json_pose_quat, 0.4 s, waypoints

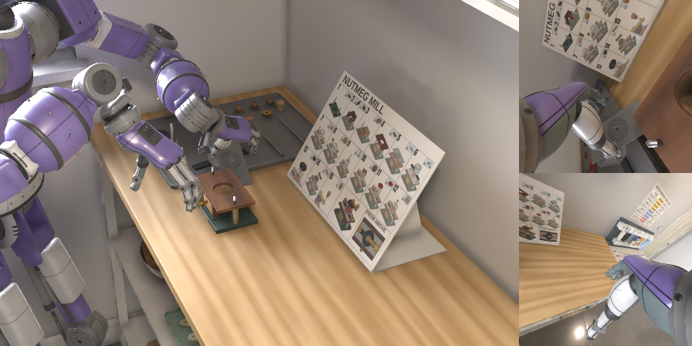R 457 -155 315, 0 0 -100, 100 0 0, 96, tips 15 -12 123, 21 106 124, 4 106 125, -13 107 122. L 360 380 79, -30 42 -85, -78 -63 -4, 84, tips 15 3 125, 24 -96 125, 6 -97 126, -10 -40 66. Base. Camera 1050 -1220 1120, -31 79 -54, 93 36 0
{"right": {"position": [0.457, -0.155, 0.315], "rotation": [0.001, 0.707, 0.707, -0.001], "gripper": 0.096, "thumb": [0.015, -0.012, 0.123], "index": [0.021, 0.106, 0.124], "middle": [0.004, 0.106, 0.125], "ring": [-0.013, 0.107, 0.122]}, "left": {"position": [0.360, 0.380, 0.079], "rotation": [0.132, -0.871, 0.411, 0.235], "gripper": 0.084, "thumb": [0.015, 0.003, 0.125], "index": [0.024, -0.096, 0.125], "middle": [0.006, -0.097, 0.126], "ring": [-0.010, -0.040, 0.066]}, "base": [0.000, 0.000, 0.000]}

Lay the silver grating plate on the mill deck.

{"right": {"position": [0.457, -0.154, 0.315], "rotation": [0.002, 0.707, 0.707, 0.000]}, "left": {"position": [0.348, 0.394, 0.042], "rotation": [0.117, -0.876, 0.405, 0.235], "thumb": [0.015, 0.002, 0.125], "middle": [0.006, -0.096, 0.125]}}
